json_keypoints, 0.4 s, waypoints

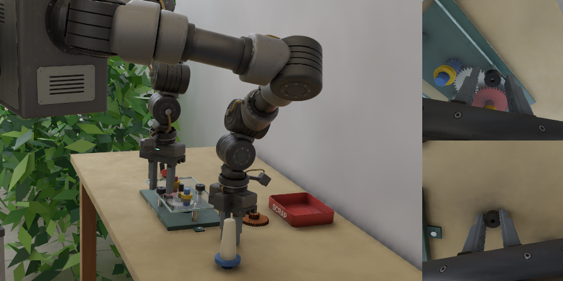R 420 -228 14, 0 0 -100, 17 -99 0, 22. L 381 23 65, 0 0 -100, -40 92 0, 40. Base. Camera -437 -1348 627, 56 79 -26, 82 -56 5
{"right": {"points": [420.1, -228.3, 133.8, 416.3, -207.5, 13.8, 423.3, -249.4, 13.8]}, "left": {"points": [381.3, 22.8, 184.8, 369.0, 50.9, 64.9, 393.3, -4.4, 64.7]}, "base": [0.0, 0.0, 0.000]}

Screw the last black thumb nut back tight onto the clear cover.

{"right": {"points": [420.1, -228.2, 133.9, 418.0, -218.6, 13.9, 421.4, -238.3, 14.0]}, "left": {"points": [408.9, 64.4, 220.1, 386.0, 88.5, 100.4, 419.1, 33.3, 100.2]}, "base": [-0.1, 0.0, 0.000]}
